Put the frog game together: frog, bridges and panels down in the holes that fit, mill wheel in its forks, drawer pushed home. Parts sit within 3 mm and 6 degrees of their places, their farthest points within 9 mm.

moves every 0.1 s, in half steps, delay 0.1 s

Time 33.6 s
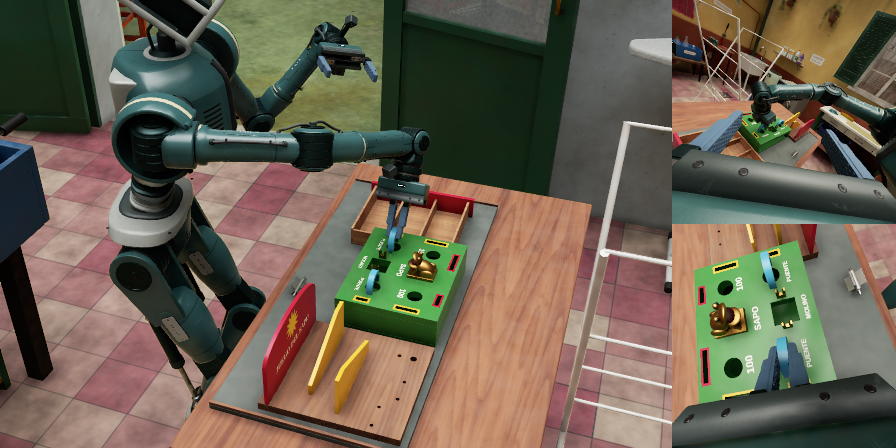C534 R533778642481583448406500534012e490710623 L511717723528506404407477472110e445769771

R500514500
R500514500
R500510500
R500506500
hold
hold
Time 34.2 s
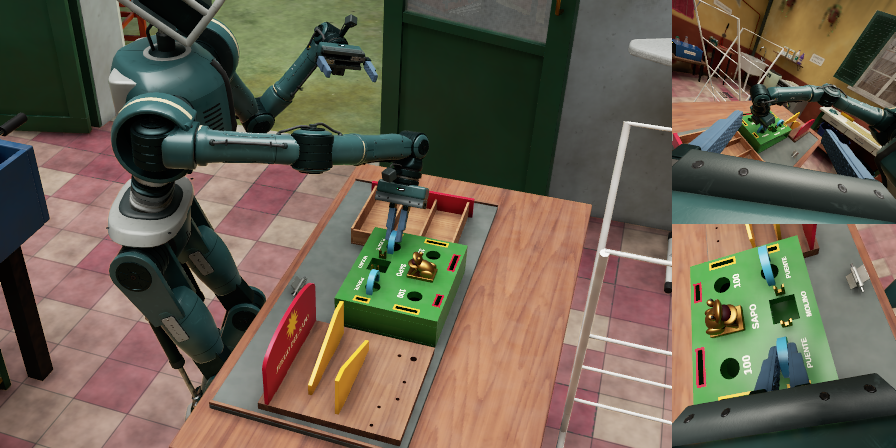C534 R533780642481583448406500534012e489711623 L511717723528506404407477472110e445769771

R500502500500500500515
R500500500
hold
R500496500
R500486500
R500476498
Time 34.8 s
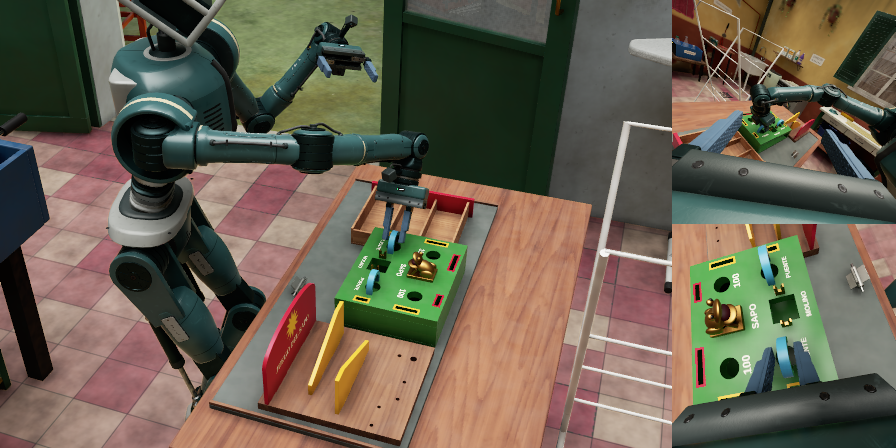C534 R533780642481583448406500534027e489710623 L511717723528506404407476472110e445769771

R496462491
R488452482
R474452462
R458462443500500500504e493450420
R447474425e484454405
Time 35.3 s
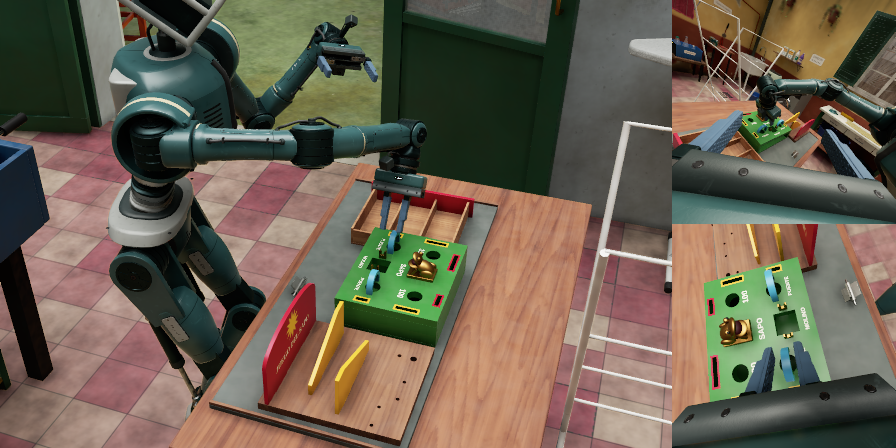C534 R529769636482583448406500533028e489700610 L511717723528506404407476472110e445769771

R441482414e474462397
R438488410500500502500
R438488410
R436488408
R438488410
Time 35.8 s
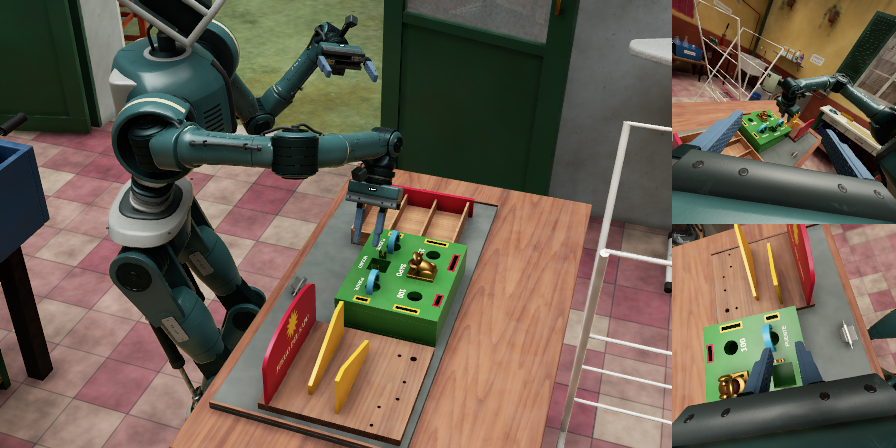C534 R513765614482584448406500533031e479692583 L511717723528506404407476472110e445769771

R438488410
R438488408
R438488408
R438486410
R436486410500498502500e409498430
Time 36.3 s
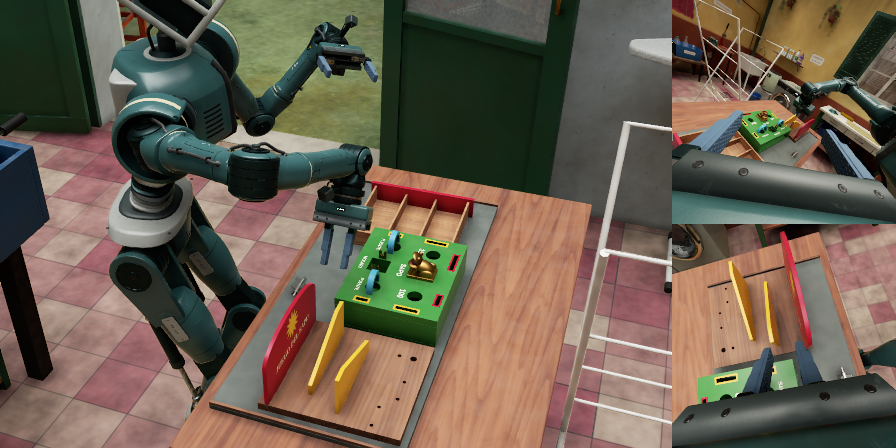C534 R496762590482584448406500533031e459691561 L511717723528506404407476472110e445769771

R438488412e407504438
R441492414e401516442
R446496421e405526451
R455504437e422522466
R469512457
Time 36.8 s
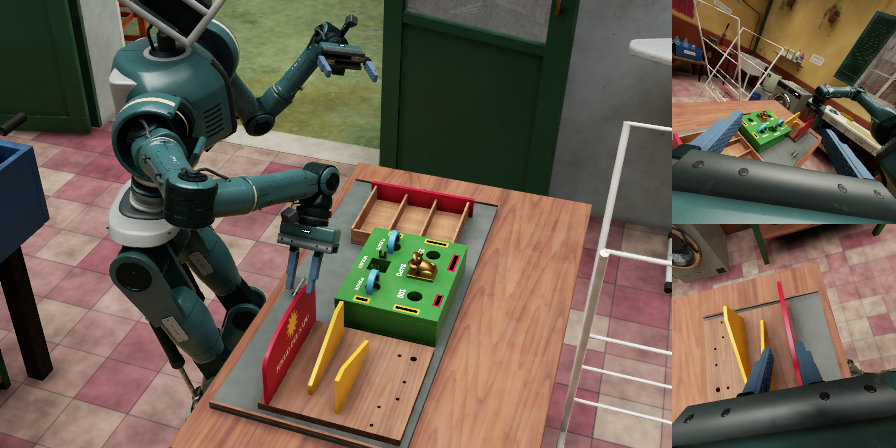C534 R481759568482584449405499532031e435695547 L511717723528506404407476472110e445769771

R485516476
R494516489
hold
R500504500
hold
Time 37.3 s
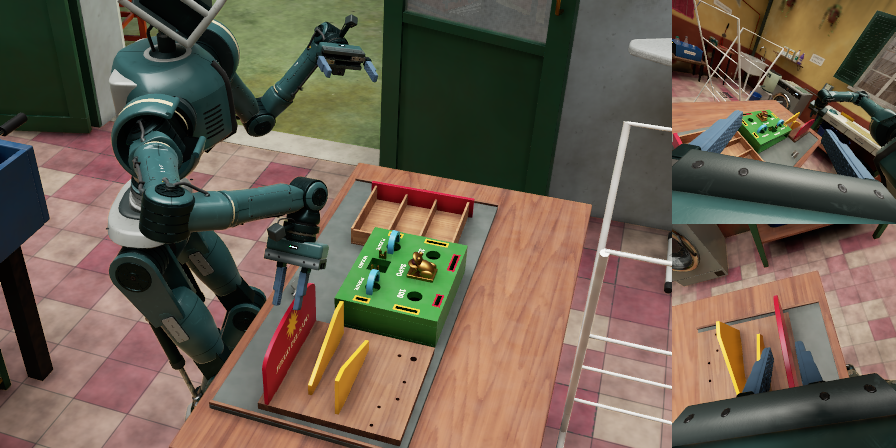C534 R478763564481584449405499532031e431697546 L511717723528506404407477472110e446769771

hold
R500506500
R500514500
R500528500
R500538500
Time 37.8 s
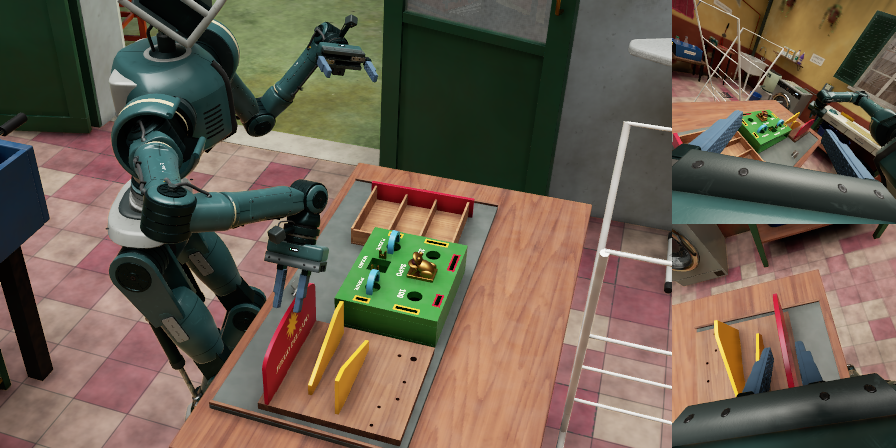C534 R478766564481584449405499532031e432697546 L511717723528506404407476472110e446769771

R500542500500500498500e506518499
R502540500500498498484
R500530498
R500520500
R500510500
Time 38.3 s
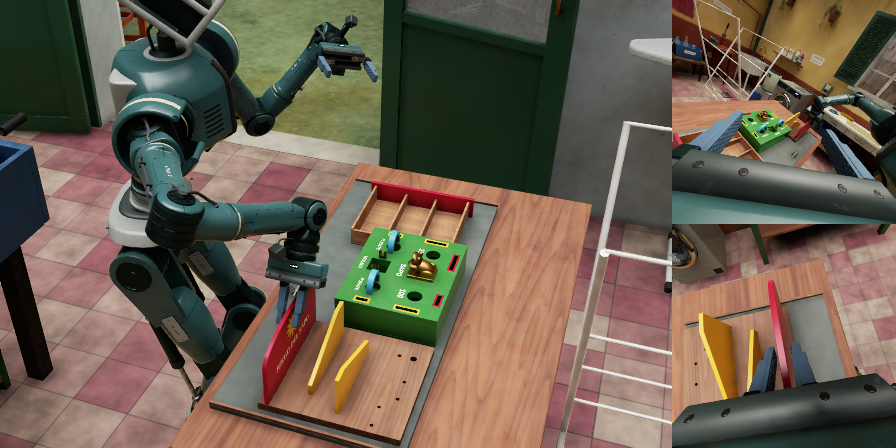C534 R478775563482584448405500532015e434700546 L511717723528506404407476472110e445769771

hold
R500500500
R500500500502500500485
hold
hold
hold
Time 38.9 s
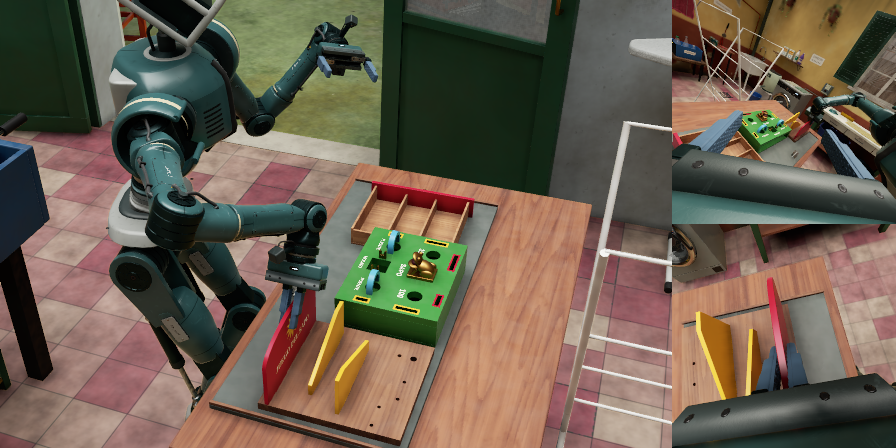C534 R478775563482584449405499532008e434701546 L511717723528506404407476472110e445769771

hold
hold
R500492500
R500484502
R502468502
R505456503498496500500
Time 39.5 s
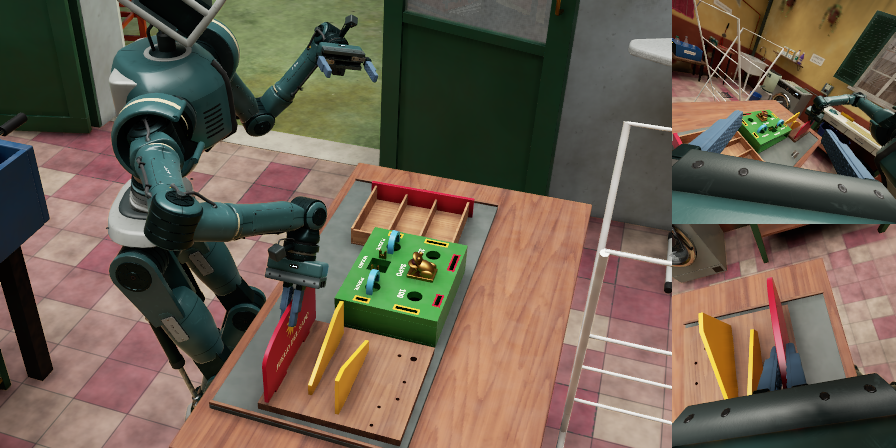C534 R478772564482584449405499532008e433700546 L511717723528506404407476472110e445769771

R516444507500484500500
R529436513500472500500
R547432522500456500500
R561430531500442500500
R568438534500436500500
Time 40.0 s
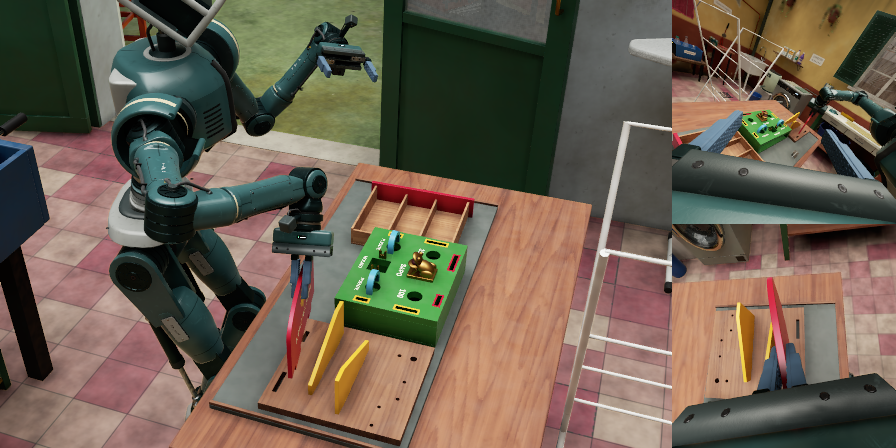C534 R487756568499584446400499501008e434696547 L511717723528506404407476472110e445769771

R570450535500434500500
R570466535500434498500
R568476538500434498500
R567484540500434500500e509486506
R567490540500434500500
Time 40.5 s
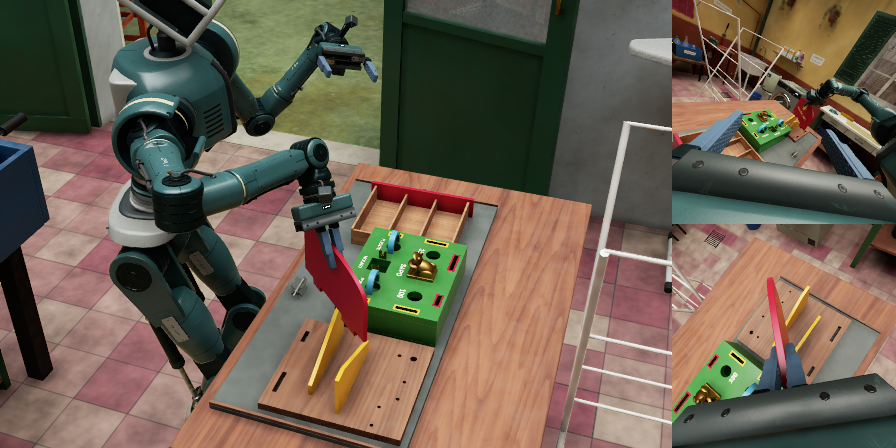C534 R505747578530584455417500444008e437692548 L511717723528506404407476472110e446769771

R567492540500434500500
R567492540500434500500
R565490541500434500500
R563490543502434498500
R561492543502432500500e511494506
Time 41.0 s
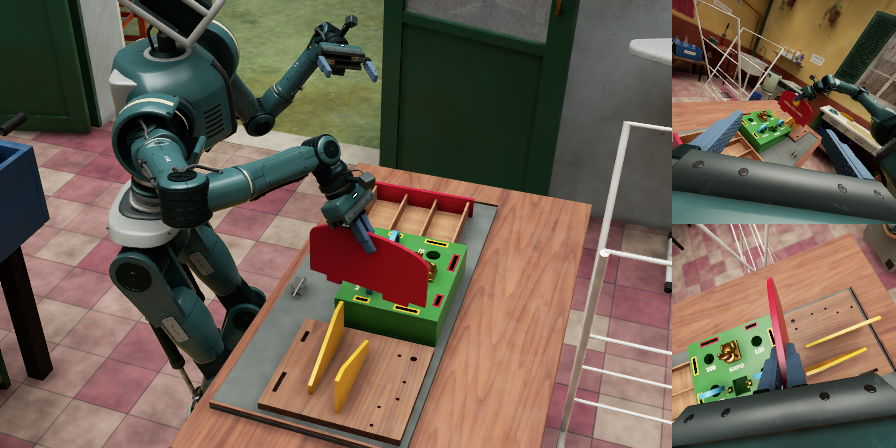C534 R523745589550584481464500407008e439692549 L511717723528506404407476472110e446769771

R561492543500432500500
R561490543500434498500
R559492544500434498500
R559492544500434500500
R557494544500434500500
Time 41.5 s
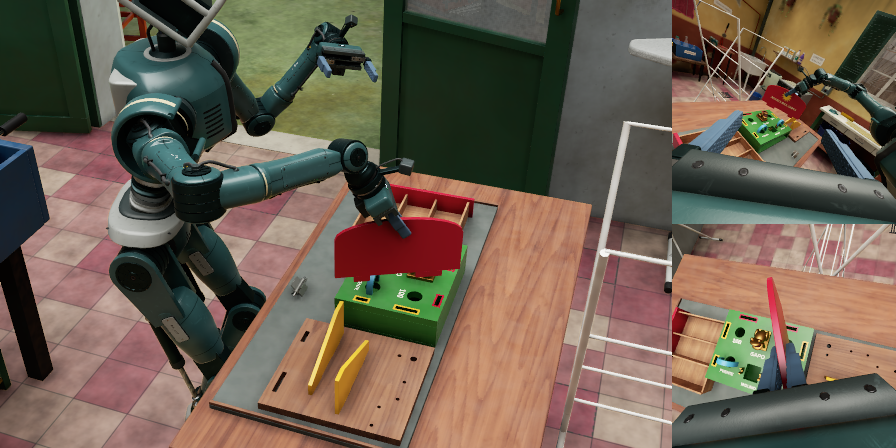C534 R539743600552585513525500403008e447691553 L511717723528506404407476471110e446769771

R555500542500432500500
R555506542500432498500
R555512540500432498500
R553518541500434498500
R550524539500436498500
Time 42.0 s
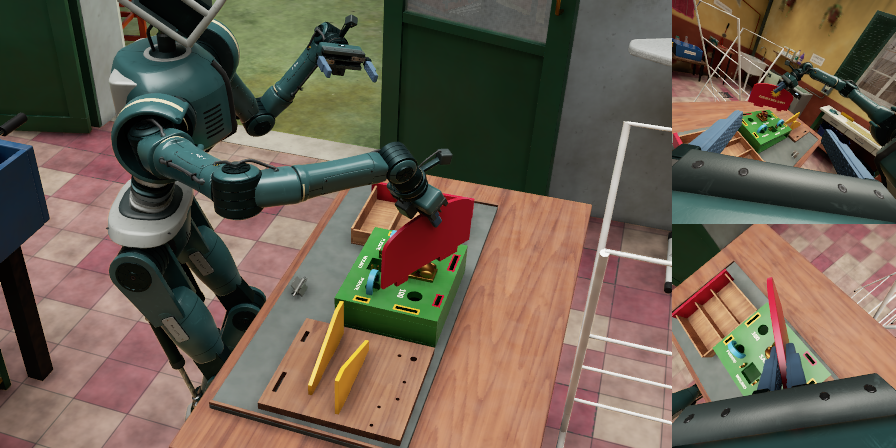C534 R554745611534584541576501435008e464697563 L511717723528506404407476471110e446769771

R547530534500440498500
R537536525500454498500
R525542516500470498500
R511534506500484498500
R504524501
